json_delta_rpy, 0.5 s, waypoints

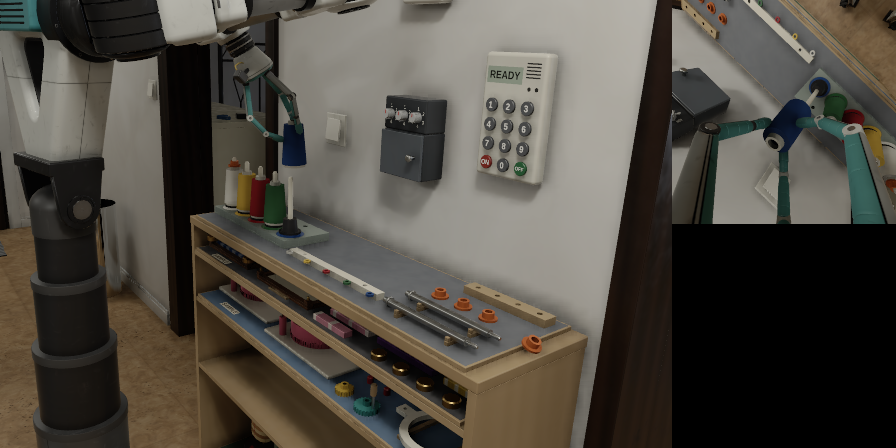R 546 4 279, 44 -28 -85, 11 96 -26, 44, tips 0 -28 198, 23 14 199, -26 14 199. Base. Camera -458 -1007 477, 73 63 -28, 66 -75 3

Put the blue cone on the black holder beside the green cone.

{"arm": {"position": {"x": -0.5, "y": 7.2, "z": -99.2}, "rotation": {"roll": 0.6, "pitch": 1.8, "yaw": 0.0}, "grip": 0.17, "thumb": {"thumb_x": -1.0, "thumb_y": 14.0, "thumb_z": -4.0}, "index": {"index_x": -14.8, "index_y": -8.3, "index_z": -4.0}, "middle": {"middle_x": 20.6, "middle_y": -14.4, "middle_z": -7.0}}, "base": {"forward": 0.1, "left": 0.0, "turn_left": 0.0}}
